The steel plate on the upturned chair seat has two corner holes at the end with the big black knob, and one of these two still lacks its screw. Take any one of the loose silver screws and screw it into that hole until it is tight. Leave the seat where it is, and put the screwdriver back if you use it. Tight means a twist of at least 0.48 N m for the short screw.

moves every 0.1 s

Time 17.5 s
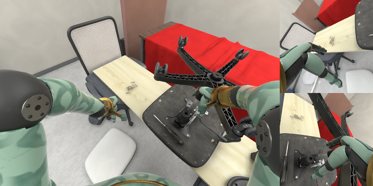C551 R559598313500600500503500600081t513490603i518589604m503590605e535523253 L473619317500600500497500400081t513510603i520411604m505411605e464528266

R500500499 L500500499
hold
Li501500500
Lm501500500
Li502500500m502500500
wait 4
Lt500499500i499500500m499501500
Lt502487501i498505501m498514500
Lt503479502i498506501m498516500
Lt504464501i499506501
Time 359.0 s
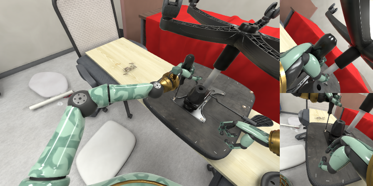C551 R571601281449586492485501599005t515527590i515552592m505536562e599595217 L557571333600501497497491400001t493485601i516471561m504472559e463565291

L498501493499520499500
L498501493499520499500
L497501493500519499500
L497501493500519499500
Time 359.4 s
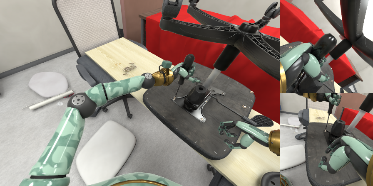C551 R570601281449586492485501599005t515527590i515552592m505536562e599595217 L556571330596501472472490404001t493485601i516471561m504472559e460569292

L497501493500520499500
L496501494500520498500
L496501494499518499500
L496501495499511499500
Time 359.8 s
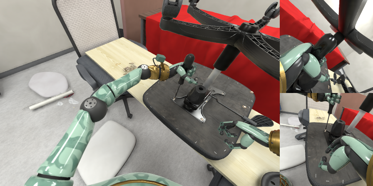C551 R570601281449586492485501599005t515527590i515552592m505536562e599595217 L554571327583501444445490417001t493485601i516471561m504472559e468572291

hold
L499501498500501499500
hold
hold
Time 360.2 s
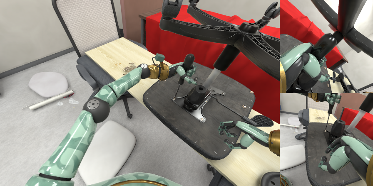C551 R570601281449586492485501599005t515527590i515552592m505536562e599595217 L554571327582501443443490418001t493485601i516471561m504472559e470572290

Lt498499499i500502505m500501507
Li500502506m500499510
Li500501506m500497512
Li500501507m500496512
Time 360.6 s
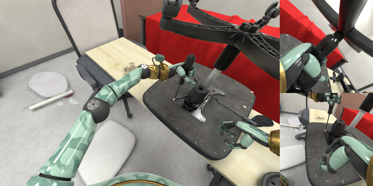C551 R570601281449586492485501599005t515527590i515552592m505536562e599595217 L554571326582501443443490418000t491484600i516473567m504471570e469573290

Li500501506m500501506
Li500501504m500503501
Lm500503497
L498500498
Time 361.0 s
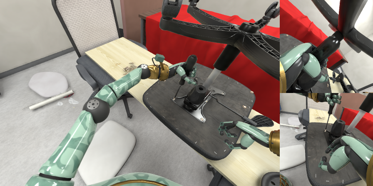C551 R570601281449586492485501599005t515527590i515552592m505536562e599595217 L554571326582500443443490418000t491484600i516474572m504473572e469573290

hold
Lm501499499
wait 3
L498500497
L498500496
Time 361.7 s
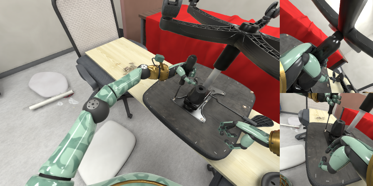C551 R570601281449586492485501599005t515527590i515552592m505536562e599595217 L554571326582500443443490418000t491484600i516474572m505472571e469573290

hold
hold
hold
L499499500500494500500
L501499502500486500500
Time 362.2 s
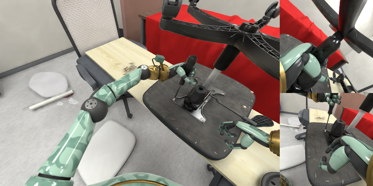C551 R570601281449586492485501599005t515527590i515552592m505536562e599595217 L554571327584500446446490416000t491484600i516474572m505472571e466572291

L502499504500478500500
L502498506500471500500
L501498508500469500500
L501499509500468499500
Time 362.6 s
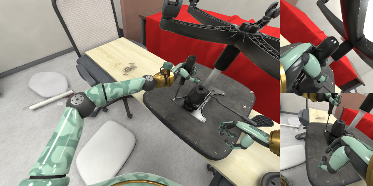C551 R570601281449586492485501599005t515527590i515552592m505536562e599595217 L556570331598500483483490402000t491484600i516474572m505472571e460567291

L500500509500468499500e518491496
L498500509500468500500
L497500510500468501500
L496499509501469500500
